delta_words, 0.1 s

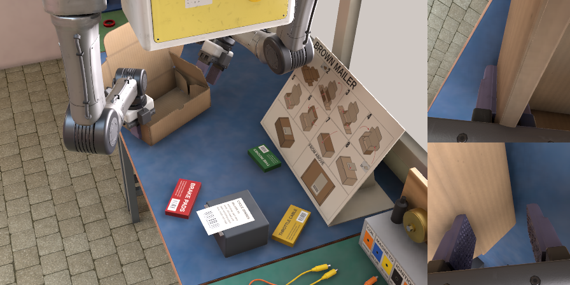R -30 976 1418, -45 77 -45, 55 64 54, 58. L -216 1030 1230, 3 100 3, 71 -4 71, 9. Base. Camera 1916, 0 66 75, 100 0 0

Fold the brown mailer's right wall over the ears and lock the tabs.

R left 18 up 5 near 17 tipaway 5 tipright 5 open 2 L right 3 away 3 tipnear 1 tipleft 2 close 9
